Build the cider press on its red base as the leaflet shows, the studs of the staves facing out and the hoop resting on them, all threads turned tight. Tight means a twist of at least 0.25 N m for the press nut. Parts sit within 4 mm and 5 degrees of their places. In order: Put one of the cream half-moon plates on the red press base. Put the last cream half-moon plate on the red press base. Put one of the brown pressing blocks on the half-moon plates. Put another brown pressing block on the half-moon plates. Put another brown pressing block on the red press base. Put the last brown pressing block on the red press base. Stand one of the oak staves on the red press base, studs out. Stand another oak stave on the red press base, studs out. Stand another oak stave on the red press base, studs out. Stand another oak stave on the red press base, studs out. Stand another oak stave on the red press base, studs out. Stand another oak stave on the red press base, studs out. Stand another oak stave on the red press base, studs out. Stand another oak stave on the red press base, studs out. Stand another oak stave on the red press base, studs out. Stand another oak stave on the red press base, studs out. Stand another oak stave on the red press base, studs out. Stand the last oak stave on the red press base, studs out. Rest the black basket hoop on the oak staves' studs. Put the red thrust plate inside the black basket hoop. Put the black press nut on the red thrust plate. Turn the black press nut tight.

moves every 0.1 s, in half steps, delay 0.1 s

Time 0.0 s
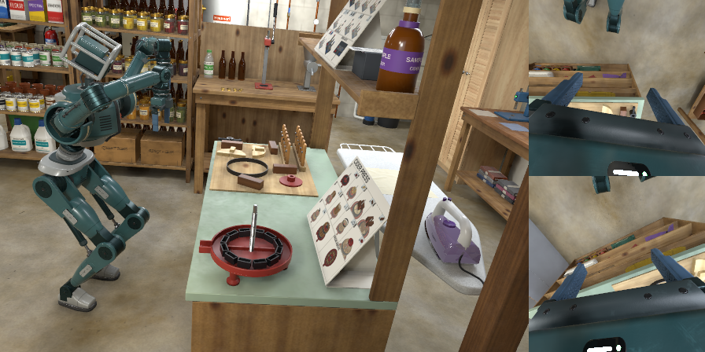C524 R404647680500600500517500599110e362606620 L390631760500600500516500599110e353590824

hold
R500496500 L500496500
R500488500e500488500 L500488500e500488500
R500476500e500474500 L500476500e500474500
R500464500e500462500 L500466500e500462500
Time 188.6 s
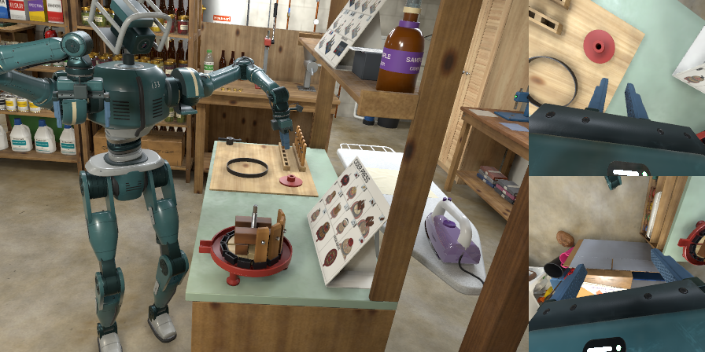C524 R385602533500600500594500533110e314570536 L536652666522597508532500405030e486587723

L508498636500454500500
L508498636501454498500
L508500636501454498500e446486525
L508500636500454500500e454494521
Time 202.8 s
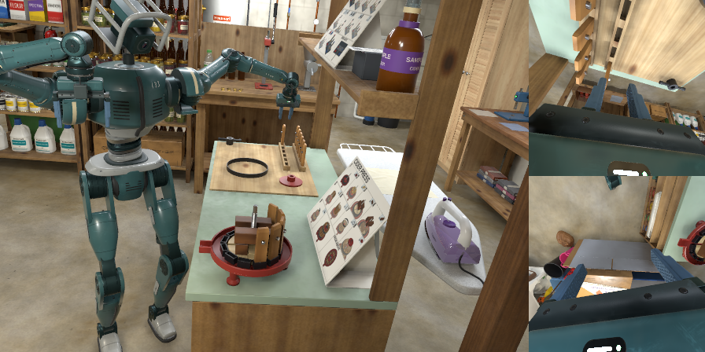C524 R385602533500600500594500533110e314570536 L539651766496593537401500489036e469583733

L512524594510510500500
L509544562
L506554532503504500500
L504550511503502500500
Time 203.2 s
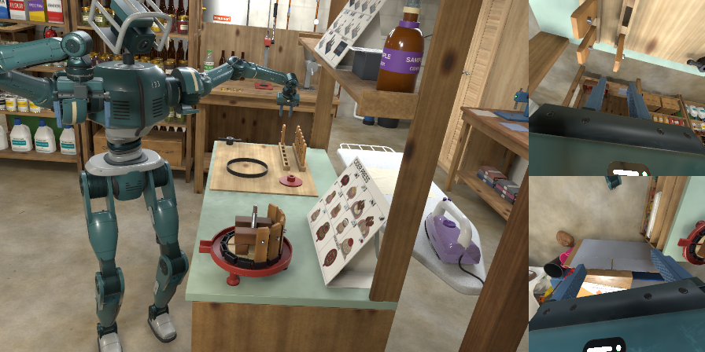C524 R385602533500600500594500533110e314570536 L541655787498590543400500495036e475591732

L503528500
L502508497
hold
hold
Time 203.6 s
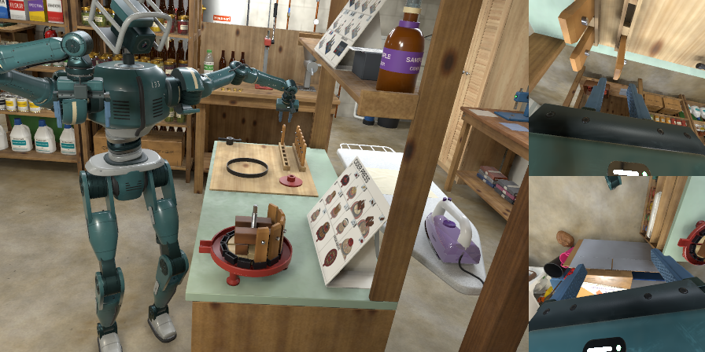C524 R385602533500600500594500533110e314570536 L541662788498590544400500496036e476594731

hold
L502526501
L500550503
L502560501498500499500
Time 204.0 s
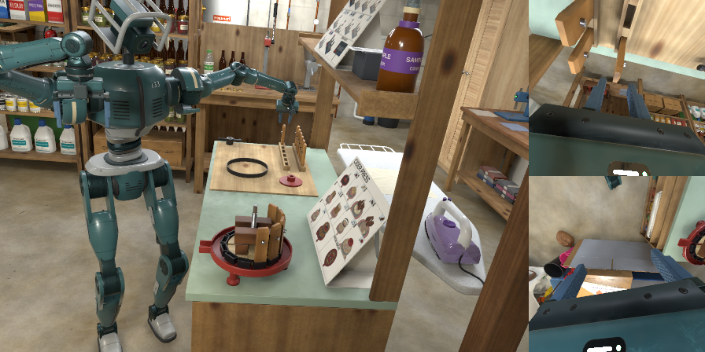C524 R385602533500600500594500533110e314570536 L541665789498590544400500496036e477595731

L500550500498498499464
L500530500
hold
hold
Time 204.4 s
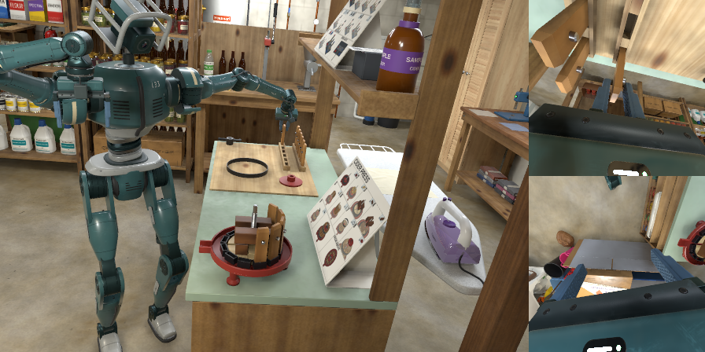C524 R385602533500600500594500533110e314570536 L542674789498590544400500496018e479601730

hold
hold
L500494500
L500470500
L500442497
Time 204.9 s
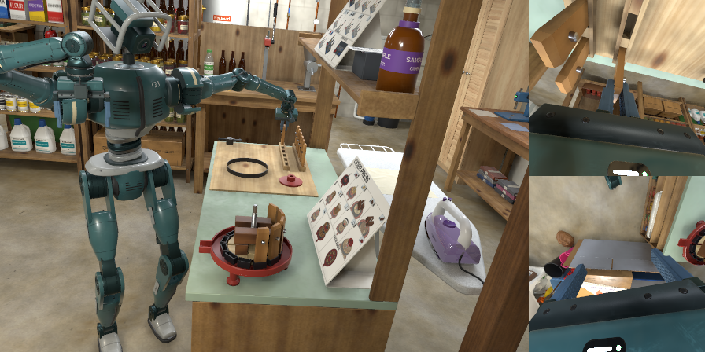C524 R385602533500600500594500533110e314570536 L542673789498590544400500496011e479601730

L498414489500504500500e472454514
L496402472500508500500
L494422441500514500500
L491450408500520500500
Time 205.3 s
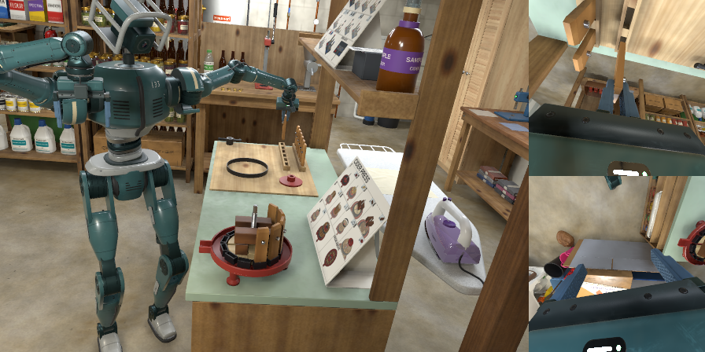C524 R385602533500600500594501533110e314570536 L541657786499590543400500498011e474591733

L488478383500524500500e443450512
L483494372499528502500
L483502367499528502500
L484504365499528502500
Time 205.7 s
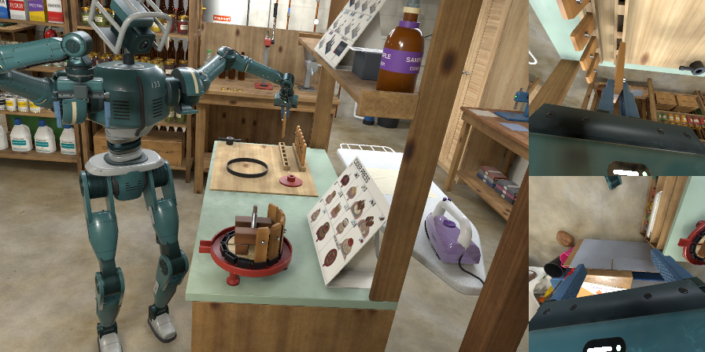C524 R385602533500600500594501533110e314570536 L539651764507590544401500516011e462579735

L482504364497530500500e484482498
L482504364497530500500e494490498
L483504367499528502500e505494496
L483504367499528502500e518498493
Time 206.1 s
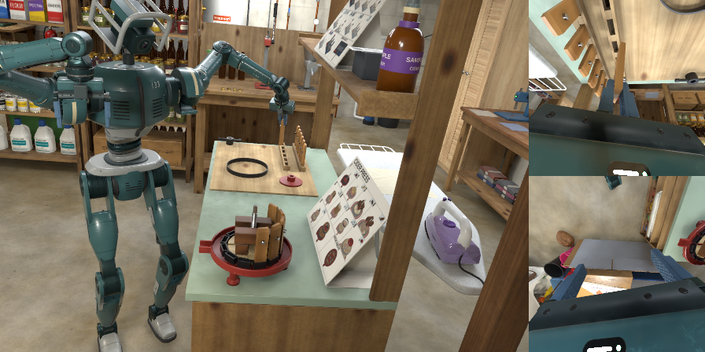C524 R385602533500600500594500533110e314570536 L536651735516590541407500537011e459574734

L484504365499528502500e526502492
L482502364499530502500e537506488
L483502367500530500500e546512485
L483502367500530500500e557520480
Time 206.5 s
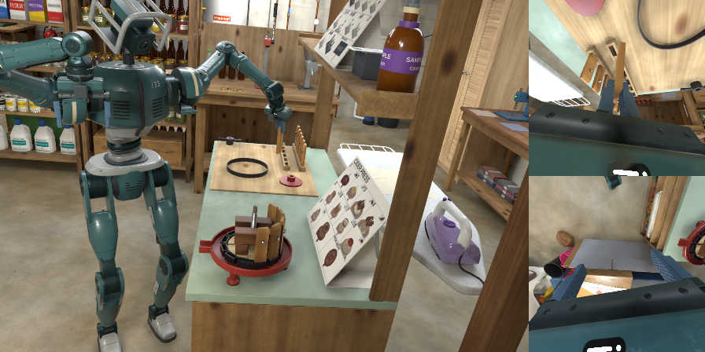C524 R385602533500600500594500533110e314570536 L532651707524590537417500555011e465574732

L484502368499528502500e568526473
L483502367499528502500e578536463
L483502367500530500500e583550460
L483502367500530500500
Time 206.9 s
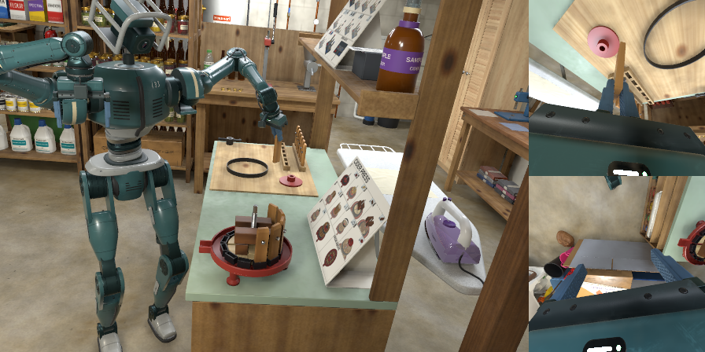C524 R385602533500600500594500533110e314570536 L529651678531590531430500572011e479580726

L484500368500530500500
L484502368500528500500
L483502367499528502500
L483502367499530502500
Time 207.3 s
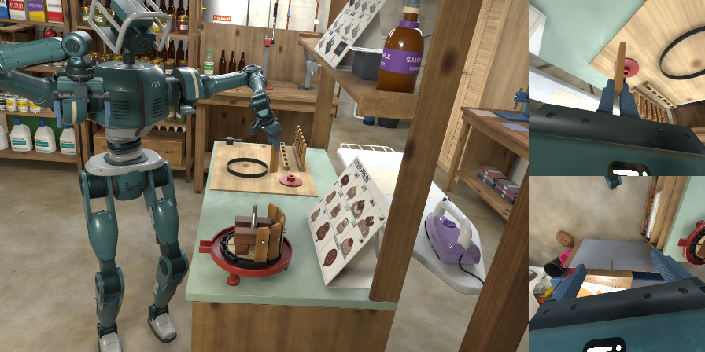C524 R385602533500600500594500533110e314570536 L526651650537590523447500585011e498595712

L483500367498530499500
L483502367498530499500e538570376
L482502364500530500500e530532377
L482502364500530500500e523496380
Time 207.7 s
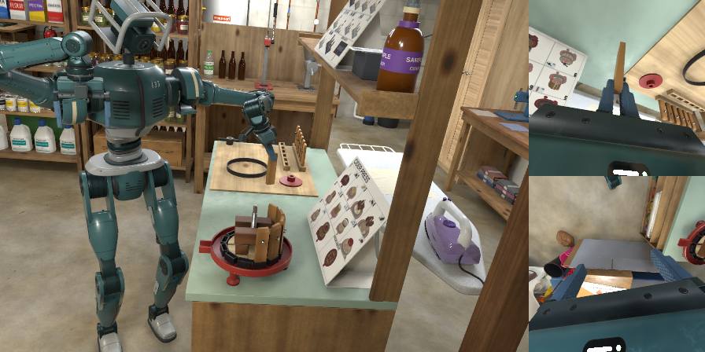C524 R385602533500600500594500533110e314570536 L522651622541590514467500594011e510615687

L481500366497528500500e514478388
L481500366497528500500e507472395
L481500366497530500500
L481502366500530500500
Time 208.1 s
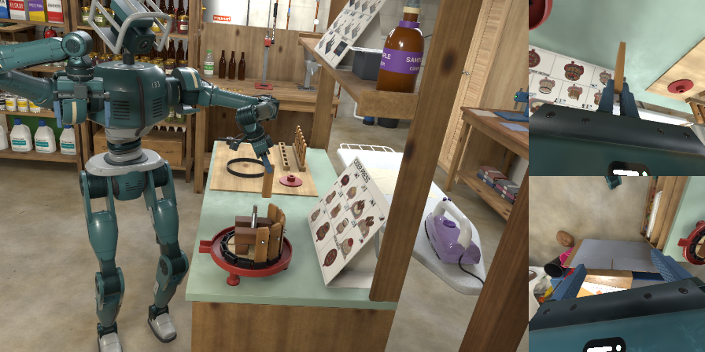C524 R385602533500600500594500533110e314570536 L518650592543590506487500599011e514612662

L481502366499530502500
L481502368497530500500
L483502380497528500500
L487506395498524499500
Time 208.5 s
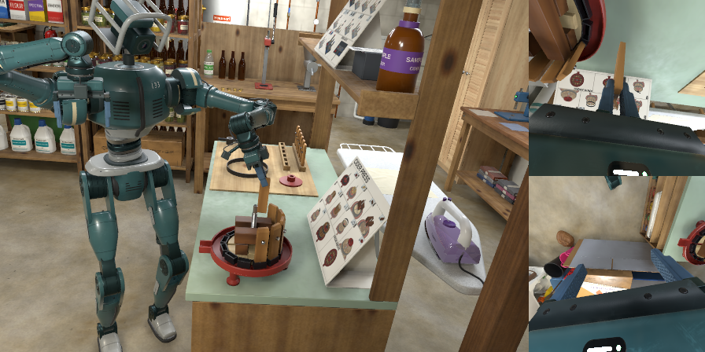C524 R385602533500600500594500533110e314570536 L514650564543590497509499600011e509611639

L490516430497516500500
L496526465497508500500
L501520488
L501508498
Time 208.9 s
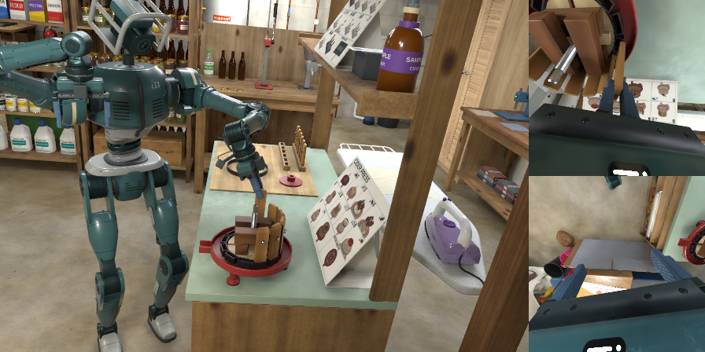C524 R385602533500600500594500533110e314570536 L512653548543590491521500598011e504611627

L500502500
hold
hold
L500502497
L500504493503500500500
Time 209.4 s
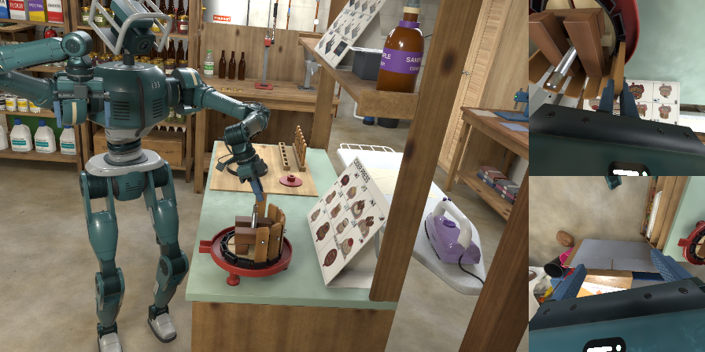C524 R385602533500600500594500533110e314570536 L512654548543590490521500598011e504612627

L500506490
L500506493501500498500
L500508497
L500510500
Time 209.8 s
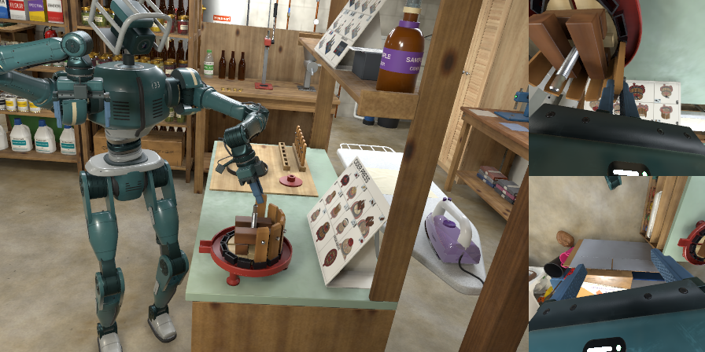C524 R385602533500600500594500533110e314570536 L512655546543590492521499598011e502612625

L500512500
L500512500
L500510500
L500510500
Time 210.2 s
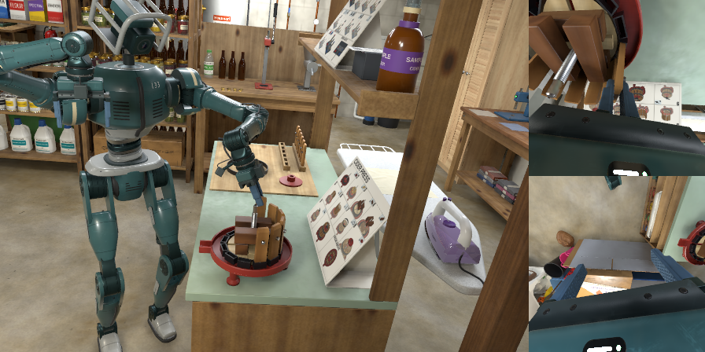C524 R385602533500600500594500533110e314570536 L512658546544590492521499598011e502613625

L500512500
L500512500
L500510500
L500510500
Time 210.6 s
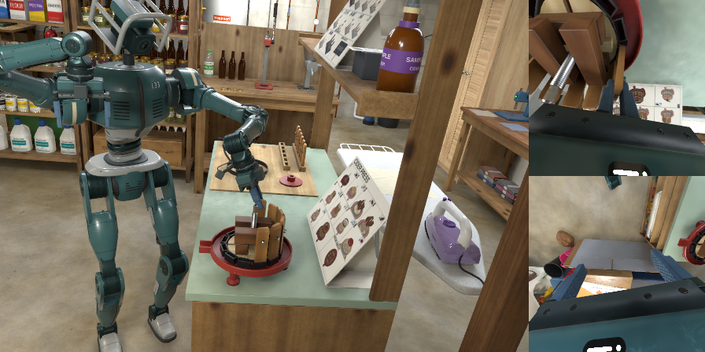C524 R385602533500600500594500533110e314570536 L512660546544590492521499598011e502614625

hold
L500504500
hold
hold
L500500500
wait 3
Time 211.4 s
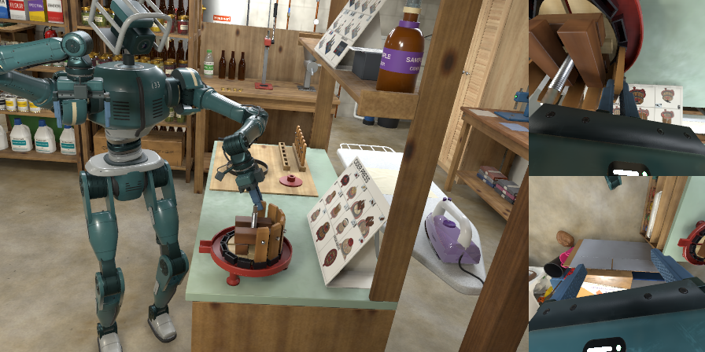C524 R385602533500600500594500533110e314570536 L512661546544590492521499598011e502614625

L500500500500500500513
hold
hold
hold
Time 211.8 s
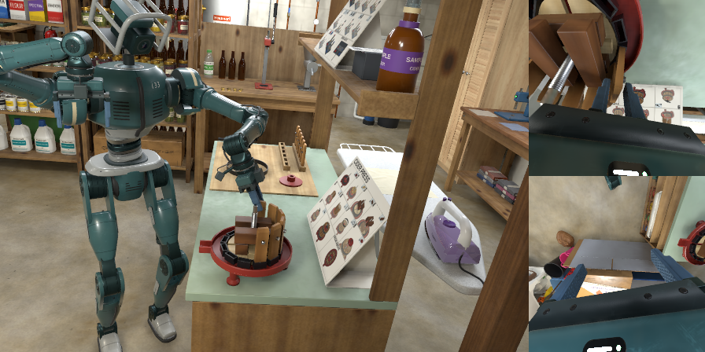C524 R385602533500600500594500533110e314570536 L512661546544590492521499598024e502615625

L500496500
L500476500
L500452503
L505450516502494501500
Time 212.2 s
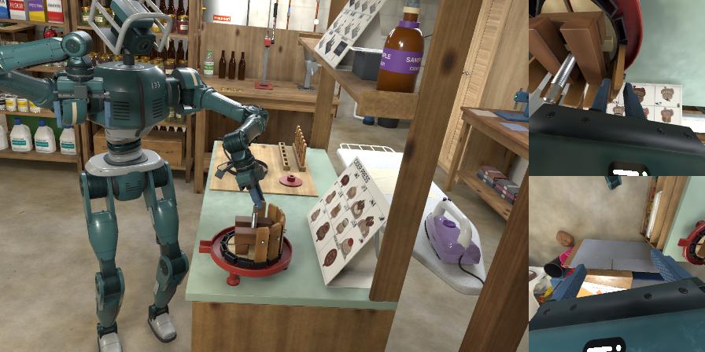C524 R385602533500600500594500533110e314570536 L512658546544590492521499598024e502614625

L511464536500488503500
L521482571501480506500
L532494604501470508503
L536500625502464511500
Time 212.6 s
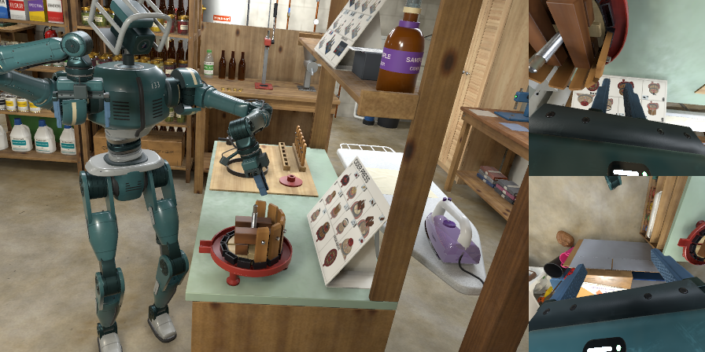C524 R385602533500600500594500533110e314570536 L515651557542591497511499599024e506610631

L537502630500462510500
L537502633500460510500
L537502633500460510500
L539502632500460510500
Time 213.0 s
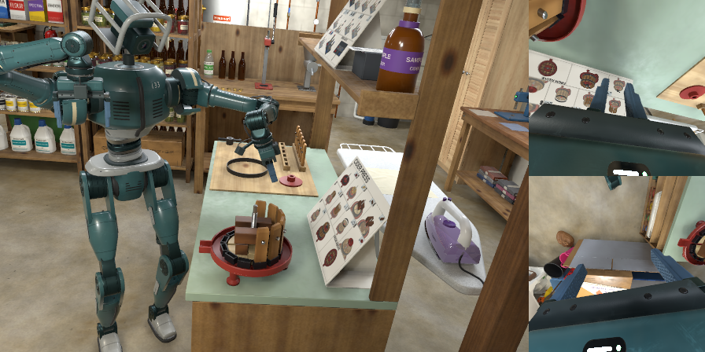C524 R385602533500600500594500533110e314570536 L523651585535594506483500598027e513611653

L539502632500460510503
L537500630498460509500
L537500630496462509500
L537500630496462509500
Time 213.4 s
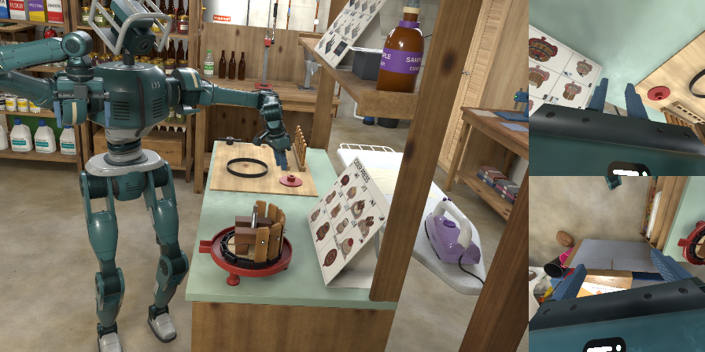C524 R385602533500600500594500533110e314570536 L531651613525596513455499589030e513609677

L538500629496460509500
L538500626494460508500
L537500628495462506500
L537498628495462506500
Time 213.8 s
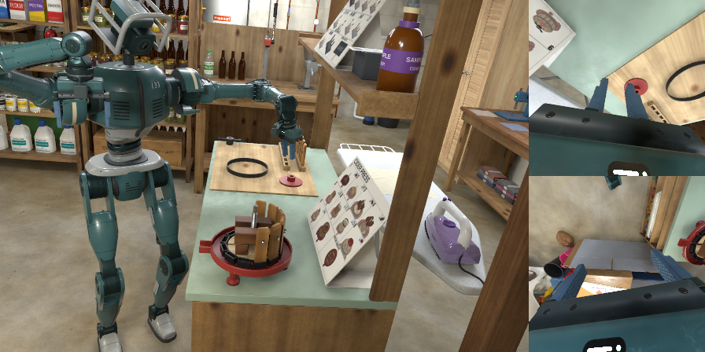C524 R385602533500600500594500533110e314570536 L539652640515598515432500573030e506604701

L538498626494462505503
L538500626492462504500
L538500626492462504500
L541498626492460504500e458488543
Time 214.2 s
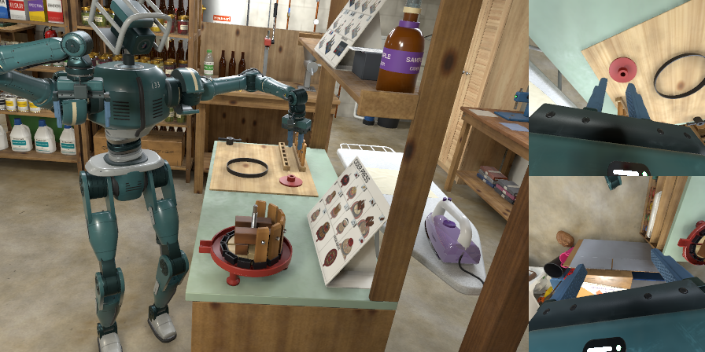C524 R385602533500600500594500533110e314570536 L547652667507599512414500551033e495598717

L541500626492462504500
L541500626490462503500
L538500626492462501503
L539498624492462501500
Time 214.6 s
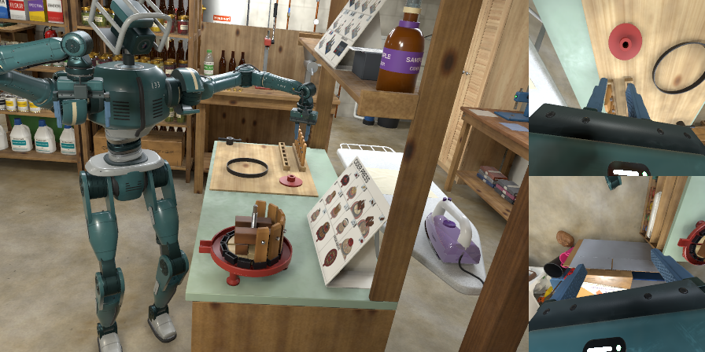C524 R385602533500600500594500533110e314570536 L555652694501600506403499524033e487595724

L538502619492464501500
L533522600493470500500
L524542571496478499500
L514552538498488499500e513518492
